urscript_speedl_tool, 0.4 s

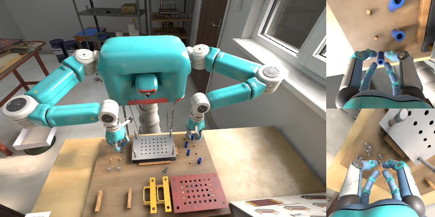R -200 601 408, -1 100 0, 6 0 -100, 20, tips 0 -19 122, 14 0 121, 0 15 121, -14 0 121. L 157 626 486, 0 100 0, -80 0 -60, 28, tips 0 21 123, 21 0 123, 0 -21 123, -21 0 123. Base. Camera 671, 0 67 74, 100 -1 0

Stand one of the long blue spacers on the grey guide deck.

speedl(in_tool([0.000, 0.002, 0.029, 0.00, 0.00, 0.00]), a=5) # right
rq_move(206) # right
set_thumb([0.000, -0.002, 0.005]) # right
set_index([0.015, 0.000, 0.004]) # right
set_middle([0.000, 0.015, 0.004]) # right
set_ring([-0.016, 0.000, 0.005]) # right
speedl(in_tool([0.000, 0.000, 0.000, 0.00, 0.00, 0.00]), a=5) # left
rq_move(198) # left
set_thumb([0.000, 0.000, 0.000]) # left
set_index([0.000, 0.000, 0.000]) # left
set_middle([0.000, 0.000, 0.000]) # left
set_ring([0.000, 0.000, 0.000]) # left
set_base([0.000, 0.000, 0.000])
